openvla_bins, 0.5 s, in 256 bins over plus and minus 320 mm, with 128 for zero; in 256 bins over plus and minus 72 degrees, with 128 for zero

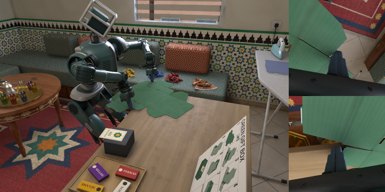R -84 74 1379, 25 88 39, 25 -45 85, 0. L 63 -114 1755, 13 89 44, 30 -46 84, 0. Base. Camera 725, -2 -88 -47

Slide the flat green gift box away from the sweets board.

132 130 125 126 133 123 12 126 129 126 128 129 128 1 128 128 128
